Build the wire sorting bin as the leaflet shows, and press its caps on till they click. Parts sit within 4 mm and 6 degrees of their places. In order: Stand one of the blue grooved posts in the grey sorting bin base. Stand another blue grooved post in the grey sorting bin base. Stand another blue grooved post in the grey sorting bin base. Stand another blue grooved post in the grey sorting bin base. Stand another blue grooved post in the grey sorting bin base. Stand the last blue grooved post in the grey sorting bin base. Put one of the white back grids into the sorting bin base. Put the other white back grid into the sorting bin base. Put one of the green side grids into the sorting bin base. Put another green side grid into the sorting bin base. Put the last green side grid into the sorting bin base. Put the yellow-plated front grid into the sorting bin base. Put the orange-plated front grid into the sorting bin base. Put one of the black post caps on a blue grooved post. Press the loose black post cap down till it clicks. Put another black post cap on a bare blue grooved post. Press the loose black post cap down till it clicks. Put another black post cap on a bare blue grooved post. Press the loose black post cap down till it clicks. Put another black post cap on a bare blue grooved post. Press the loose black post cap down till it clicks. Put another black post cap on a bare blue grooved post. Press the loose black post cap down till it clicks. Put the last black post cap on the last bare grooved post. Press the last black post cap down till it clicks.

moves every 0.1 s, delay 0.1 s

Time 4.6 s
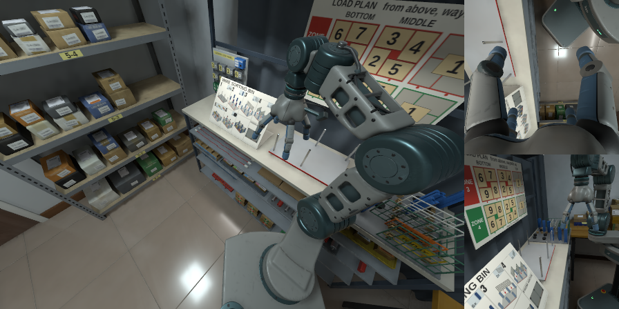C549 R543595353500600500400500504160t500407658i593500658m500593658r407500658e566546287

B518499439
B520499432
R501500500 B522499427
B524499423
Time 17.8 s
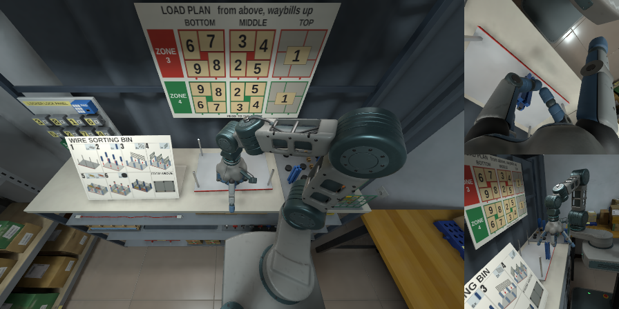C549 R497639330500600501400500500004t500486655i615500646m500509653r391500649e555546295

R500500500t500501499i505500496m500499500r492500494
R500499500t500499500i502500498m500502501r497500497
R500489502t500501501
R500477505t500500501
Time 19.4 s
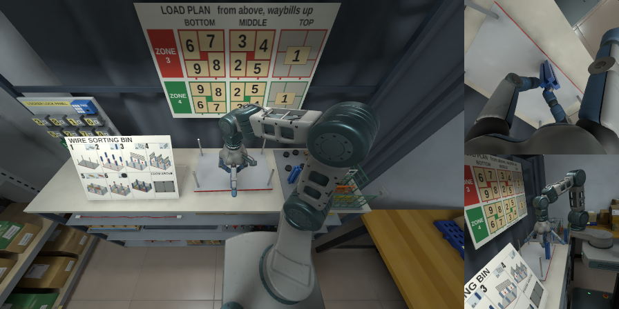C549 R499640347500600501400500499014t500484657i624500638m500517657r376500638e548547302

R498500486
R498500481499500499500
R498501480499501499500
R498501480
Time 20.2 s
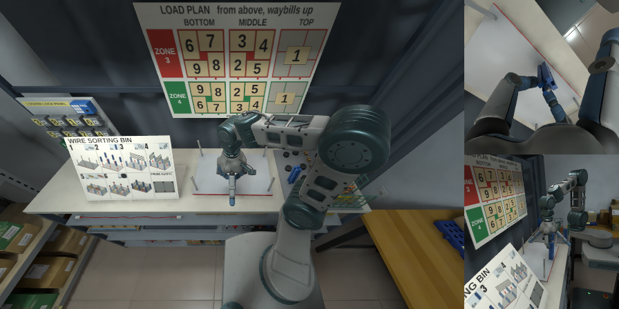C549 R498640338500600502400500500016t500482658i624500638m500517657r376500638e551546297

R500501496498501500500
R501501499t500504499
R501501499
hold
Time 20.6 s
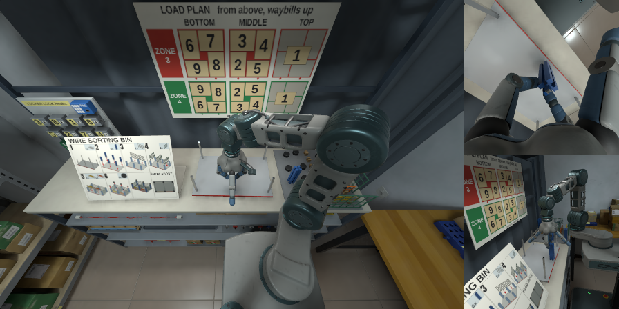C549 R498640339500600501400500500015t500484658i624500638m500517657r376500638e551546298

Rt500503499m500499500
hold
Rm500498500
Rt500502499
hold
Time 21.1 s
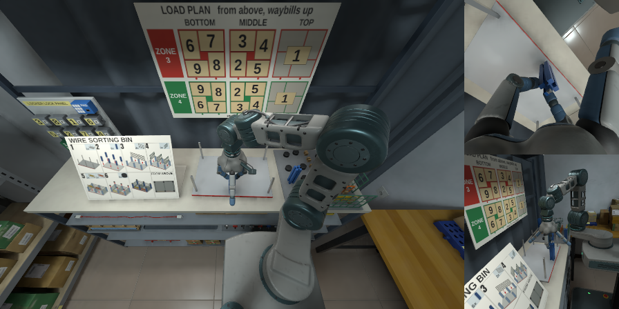C549 R498640338500600500400500500014t500485658i624500638m500518658r376500638e551546298

Rt500501499m500497499
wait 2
R500500500t500501499
R500500503t500500499
R500500504t500487499m500511498
Rt500485500m500513498
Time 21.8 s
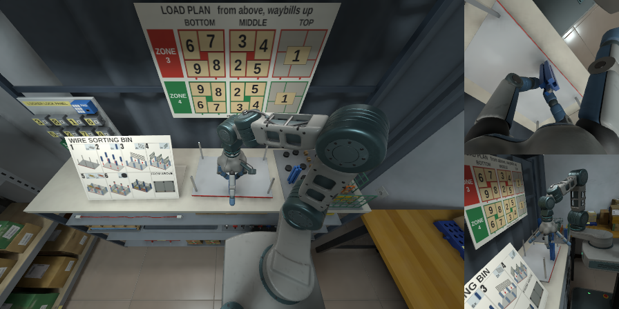C549 R498640339500600500400500500013t500484656i624500638m500517658r376500638e550547299

Rt500489501m500512500
hold
Rm500502501
hold
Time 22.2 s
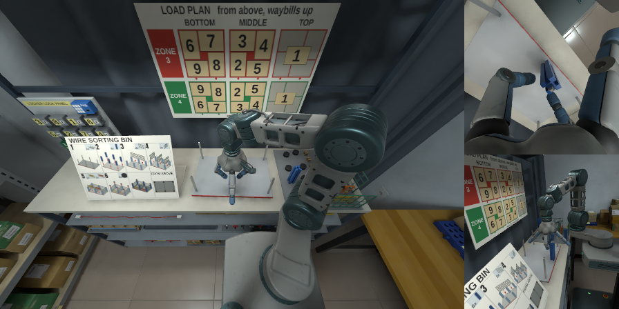C549 R498640339500600500400500501039t500471657i624500638m500529657r376500638e550547299

R500500498500501500500
R500499496500503500500
R500499495500505500500
R500499494500506500500
R500500494500506500500
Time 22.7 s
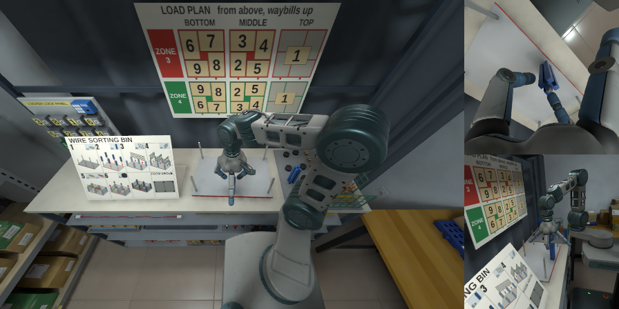C549 R498640338500600500400500506040t500471657i624500638m500529657r376500638e551546298

R500500494500505500500
R500499495500505500500
R500499494500506500500
R500499494500506500500
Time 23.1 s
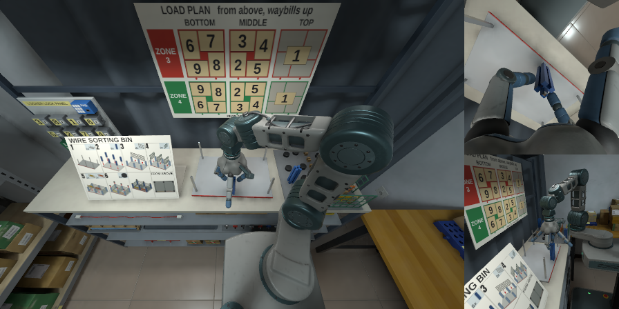C549 R498640336500600500401500513040t500471657i624500638m500529657r376500638e552546297

R500500495500505500500t500501500m500499500
R500500496t500512500m500488500
hold
R500499500500499500500t500504500m500496500
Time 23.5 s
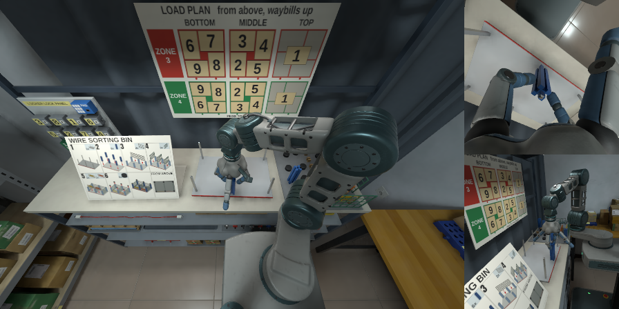C549 R498639334500600501402500520034t500474658i624500638m500527658r376500638e553546296

Rt500503498i499500501m500495497r501500501
Rt500508495i496500503m500488493r504500504
R500500500t500512493i493500506m500481490r507500506
Ri493500506m500483491r507500506
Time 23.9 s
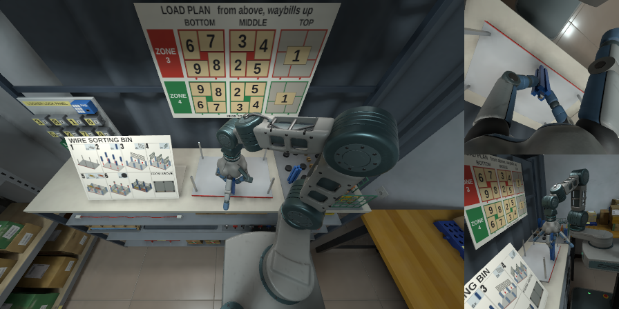C549 R498639334500600501402500519022t500479657i623500639m500520657r377500639e553546296

Rt500511495i493500505r507500506
Ri493500505r507500505
Ri493500505r507500505
R500500500500497500500i493500505r506500504
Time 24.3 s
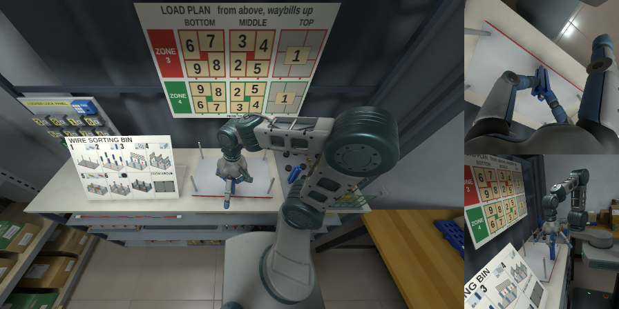C549 R498639334500600501402500519020t500480656i614500646m500519656r385500646e553546296

R500500500500493500500i493500505r507500505
R500500500500491500500i493500504r507500504
R500500500500489500500
R500500500500491500500r501500500
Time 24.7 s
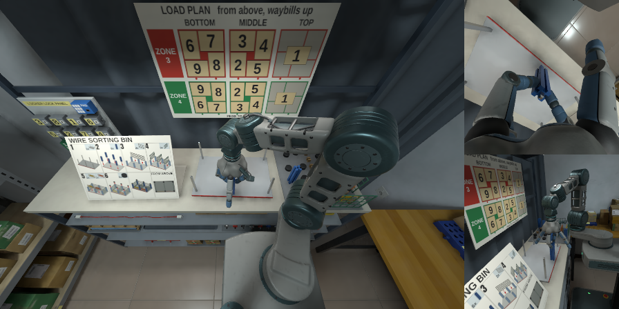C549 R498639334500600501400500509020t500480656i605500652m500519656r394500652e553546296

Ri496500502r503500501
Ri495500502r505500502
hold
Ri496500502r505500502
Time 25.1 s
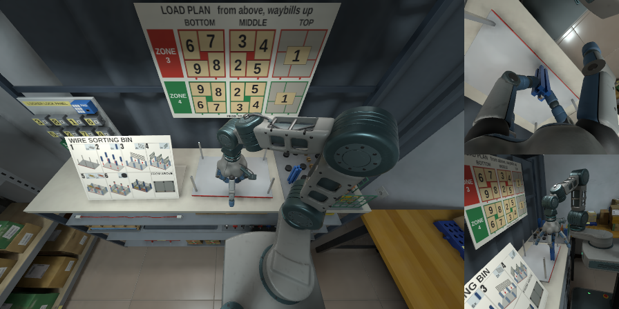C549 R498639334500600501400500503020t500480656i601500654m500519656r398500653e553546296

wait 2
Rt500508497m500488495
Rt500502499i501500500m500497499r499500500
Rt500499500m500501500
Rt500497500m500503500
Rt500495500i502500499m500505500r498500499
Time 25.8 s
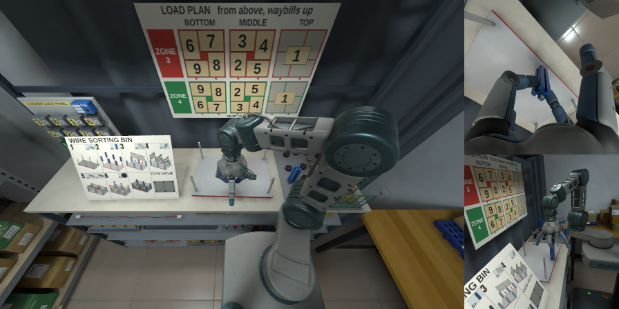C549 R498639334500600501400500503024t500478657i599500656m500521657r401500655e553546296

Rt500492500i512500493m500508500r487500492
Rt500494500i514500492r485500491
Ri515500491m500504501r485500491
R500497500t500499501i512500491m500502501r489500492
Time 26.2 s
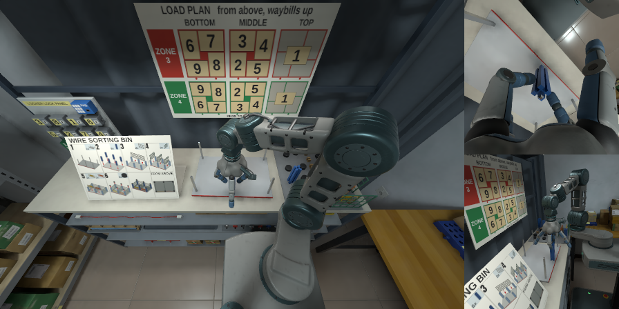C549 R498639334500600501400500503038t500471657i610500650m500528657r390500648e553546296

R500486500r490500492
R502474500t500501500i509500492r492500493
R512465503500502500500t500504499i506500495m500493498r495500496
R524464507500503500500t500501499i505500495m500498499r497500497
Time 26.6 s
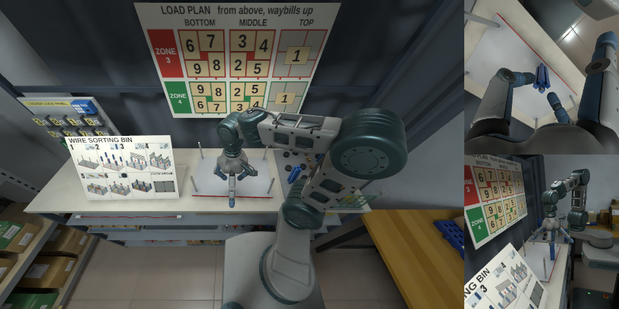C549 R499632334500600501400500503039t500471657i621500641m500529658r378500640e555546295

R539476511500505500500t500505498i501500499m500491497r501500501
R550490514499506499500t500499500i501500499m500501500r499500499
R556497515499507499500t500504499i499500501m500494498r502500502
R556498515500508499500t500508497i495500504m500488495r505500504
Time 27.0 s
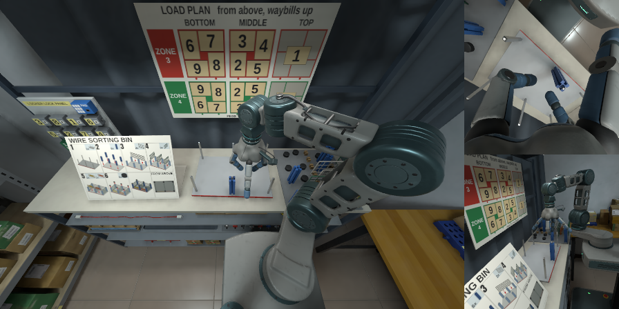C549 R516623338500600500401500510031t500474656i623500639m500524656r377500639e564547288

R556497515500507499500t500511496i493500506m500484493r507500506
R556497515500507499500t500496502i502500498m500505503r497500498
R556498516500507500500t500492504m500512506
R555498516501507500500m500513506
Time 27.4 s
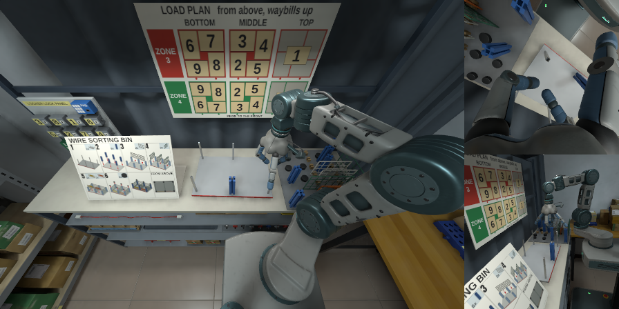C549 R540622344500600500402500521019t500479655i620500641m500516654r379500641e569547280

R555497516501508499500m500507502
R555497516500508499500
R556497516500507499500e507498508
R556498516500507499500
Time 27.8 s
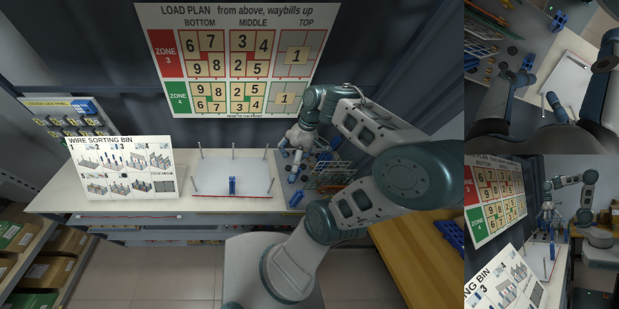C549 R567621352499600500405499532034t500473658i624500638m500526657r376500638e572546280

R555498515501508499500
R554497516501508499500
R555497517500507499500
R556497517500507499500
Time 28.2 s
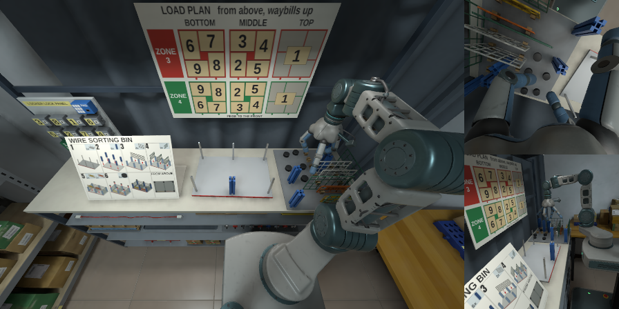C549 R590619358499600500409500542034t500473658i624500638m500527657r376500638e576547288

R554498516501507499500
R549498515501507499500
R539498512501505499500
R527499509500504499500
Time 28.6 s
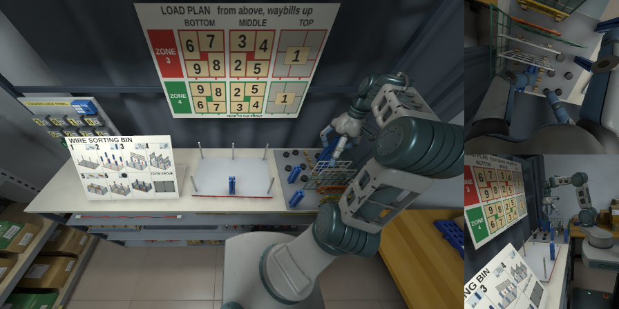C549 R609619363499600500413500550034t500473658i624500638m500527657r376500638e581549295

R513500505
R503500502
hold
hold
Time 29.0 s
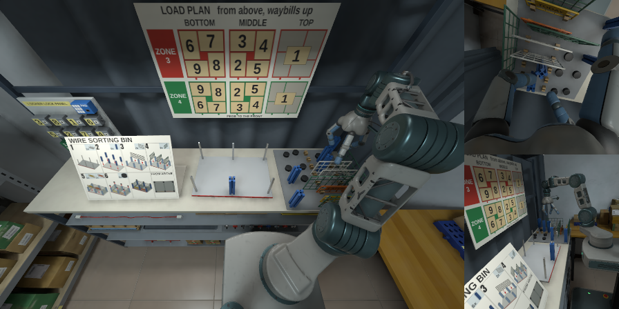C549 R615618364500600500415500552034t500473658i624500638m500527657r376500638e584550299

hold
hold
hold
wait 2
R500508501
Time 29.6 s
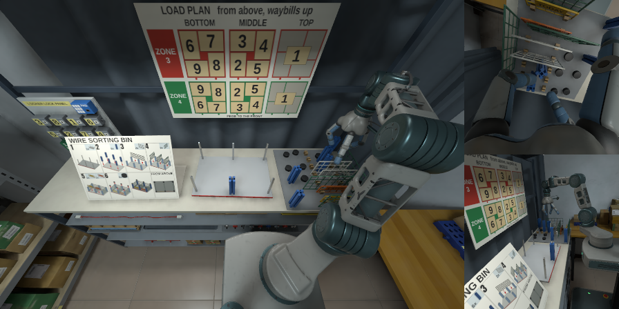C549 R614618364500600500415500552034t500473658i624500638m500527657r376500638e584550299

R500518501500501500500
R499527501
R499532500
R500531500
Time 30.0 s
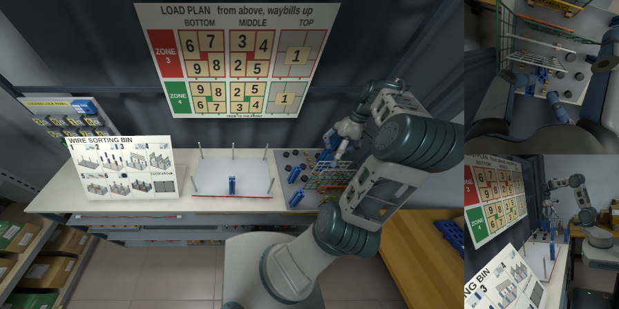C549 R614629365500600499415500553034t500473658i624500638m500527657r376500638e585551300

R500527500
R500521500
R500515500t500505500m500494500
R500507500501499500500m500490500
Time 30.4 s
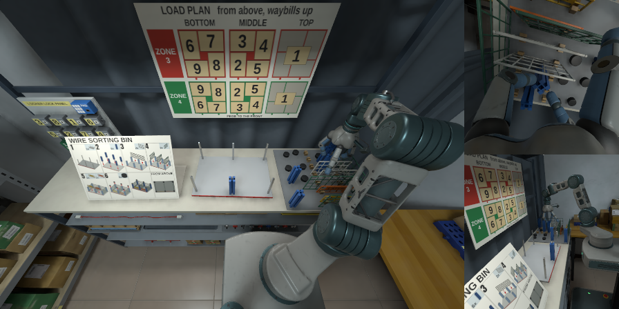C549 R614638364500600499415500553034t500473658i624500638m500527657r376500638e586552301

Rt500505500m500495500
R500500500500499500500t500505500m500495500
Rt500504499m500496498
Rt500507496i495500504m500488494r503500503
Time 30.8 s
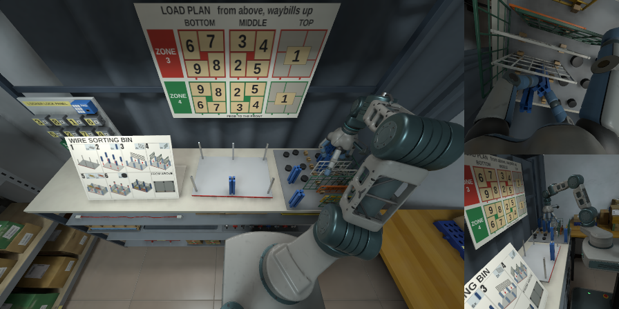C549 R614639364500600500414500552023t500479658i624500638m500521658r376500638e586552302

Rt500511493i493500506m500480489r507500506
R500498500t500512493m500480489r507500506
R500487500i493500505r507500506
R500474500t500511495i493500505r507500505
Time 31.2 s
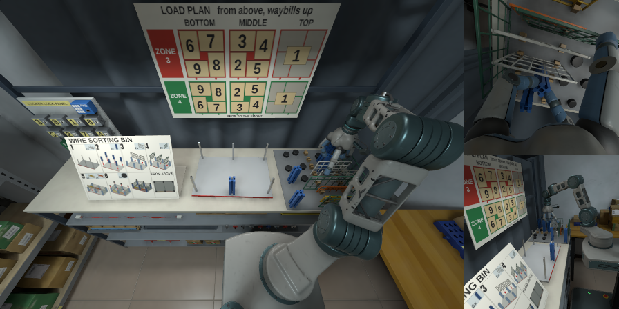C549 R614637364500600500414500552020t500480656i617500644m500519657r383500644e586552301

R499459500i493500505r507500505
R499449500i493500505r507500505
R498444500i493500505r507500505e498498495
R494445499500499500500i493500504r507500505e498499498
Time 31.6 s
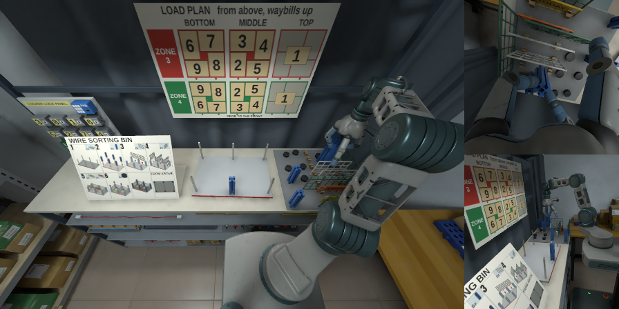C549 R614617365500600500414500552020t500480656i609500650m500519657r391500650e584550299

R480455495500498500500i493500504r504500503
R463467493500496500500i493500504r501500500
R450482491499495500500i493500504r497500498
R446493489499494500500
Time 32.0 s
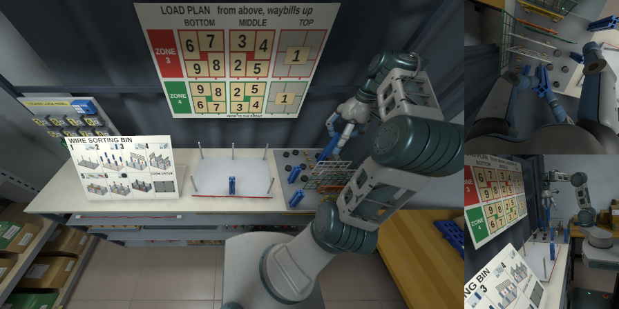C549 R603603363500600501412500548020t500480656i602500654m500519657r394500652e580549296

R444499489499494500500
R443500489499494500500
R443500489499494500500
R443500489500494500500
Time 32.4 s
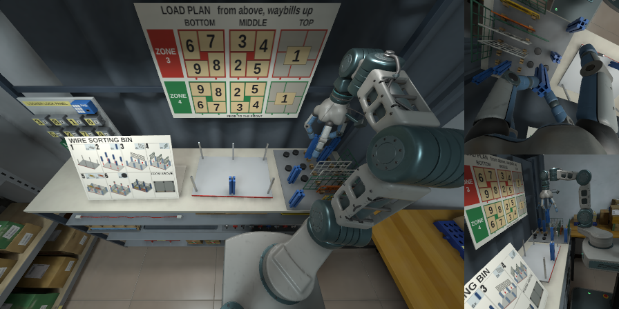C549 R580602358500600500409500541020t500480656i598500656m500519657r392500651e573547288

R443500489500494500500
R443499489500495500500
R443499489499494500500
R443499489499494500500
